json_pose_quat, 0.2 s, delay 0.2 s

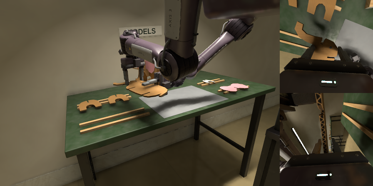R 365 178 142, -21 98 0, 0 1 -100, 34. L 488 176 150, 0 0 -100, 19 -98 0, 79. Base. Camera -210 461 363, 86 -38 -35, -43 -90 -7
{"right": {"position": [0.365, 0.178, 0.142], "rotation": [0.705, -0.701, -0.076, 0.074], "gripper": 0.034}, "left": {"position": [0.488, 0.176, 0.150], "rotation": [0.001, -0.995, -0.097, 0.001], "gripper": 0.079}, "base": [0.000, 0.000, 0.000]}

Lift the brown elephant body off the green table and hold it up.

{"right": {"gripper": 0.000}, "left": {"position": [0.488, 0.176, 0.151], "gripper": 0.065}}
